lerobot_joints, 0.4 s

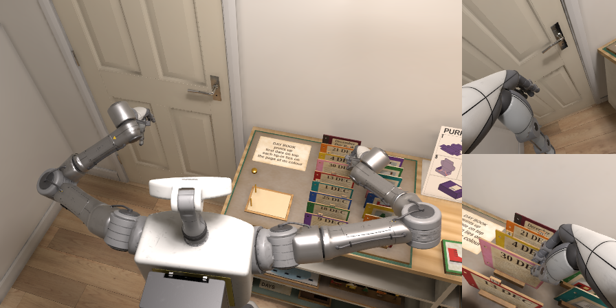R joints 46 94 -68 113 63 -29 63, 609 -472 140, 4 28 -96, 99 -15 -1, 0, tips 17 43 134, 25 57 136, 7 57 135, -12 58 130. L joints 39 68 -19 130 60 -94 55, 585 335 291, 0 0 -100, -100 0 0, 104, tips 9 10 133, 25 -112 135, 7 -113 135, -11 -113 131. Torso joints 716. Base. Camera -467 -243 1523, 61 14 -78, 15 -99 -6
{"right_j1.pos": 46.2, "right_j2.pos": 94.2, "right_j3.pos": -68.3, "right_j4.pos": 112.8, "right_j5.pos": 62.7, "right_j6.pos": -28.9, "right_j7.pos": 63.3, "right_grip.pos": 0, "right_thumb_x.pos": 17.3, "right_thumb_y.pos": 43.1, "right_thumb_z.pos": 133.7, "right_index_x.pos": 24.9, "right_index_y.pos": 57.0, "right_index_z.pos": 136.0, "right_middle_x.pos": 6.6, "right_middle_y.pos": 57.2, "right_middle_z.pos": 135.2, "right_ring_x.pos": -11.7, "right_ring_y.pos": 57.8, "right_ring_z.pos": 130.1, "left_j1.pos": 39.4, "left_j2.pos": 68.3, "left_j3.pos": -18.6, "left_j4.pos": 130.5, "left_j5.pos": 59.9, "left_j6.pos": -94.1, "left_j7.pos": 54.7, "left_grip.pos": 100, "left_thumb_x.pos": 8.8, "left_thumb_y.pos": 9.9, "left_thumb_z.pos": 133.1, "left_index_x.pos": 24.9, "left_index_y.pos": -112.5, "left_index_z.pos": 134.8, "left_middle_x.pos": 6.5, "left_middle_y.pos": -112.5, "left_middle_z.pos": 135.3, "left_ring_x.pos": -11.4, "left_ring_y.pos": -113.2, "left_ring_z.pos": 131.3, "t1.pos": 715.6, "forward.pos": 0.0, "left.pos": 0.0, "turn_left.pos": 0.0}

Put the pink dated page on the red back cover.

{"right_j1.pos": 63.2, "right_j2.pos": 87.8, "right_j3.pos": -66.0, "right_j4.pos": 101.8, "right_j5.pos": 90.4, "right_j6.pos": -56.4, "right_j7.pos": 47.0, "right_grip.pos": 0, "right_thumb_x.pos": 21.4, "right_thumb_y.pos": 63.1, "right_thumb_z.pos": 125.6, "right_index_x.pos": 22.5, "right_index_y.pos": 46.8, "right_index_z.pos": 131.5, "right_middle_x.pos": 6.5, "right_middle_y.pos": 52.2, "right_middle_z.pos": 132.0, "right_ring_x.pos": -11.2, "right_ring_y.pos": 57.5, "right_ring_z.pos": 129.8, "left_j1.pos": 39.5, "left_j2.pos": 68.3, "left_j3.pos": -18.6, "left_j4.pos": 130.4, "left_j5.pos": 59.9, "left_j6.pos": -94.1, "left_j7.pos": 54.7, "left_grip.pos": 100, "left_thumb_x.pos": 8.8, "left_thumb_y.pos": 9.9, "left_thumb_z.pos": 133.1, "left_index_x.pos": 24.9, "left_index_y.pos": -112.5, "left_index_z.pos": 134.8, "left_middle_x.pos": 6.5, "left_middle_y.pos": -112.5, "left_middle_z.pos": 135.3, "left_ring_x.pos": -11.4, "left_ring_y.pos": -113.2, "left_ring_z.pos": 131.3, "t1.pos": 715.6, "forward.pos": 0.0, "left.pos": -0.1, "turn_left.pos": 0.0}
